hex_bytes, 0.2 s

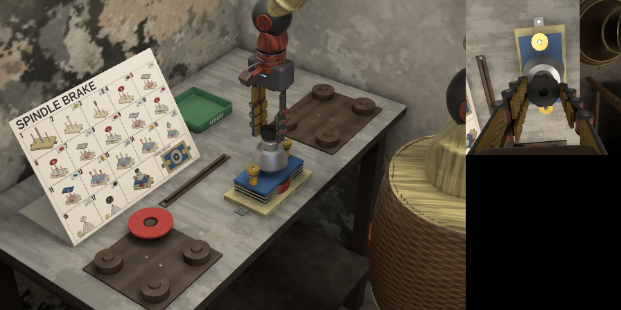R 77 901 1351, 1 100 0, 77 -1 -64, 44. Base. Camera 1072, 0 58 81, 100 1 0

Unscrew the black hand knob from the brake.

8058067FE80180324EBE3800800800
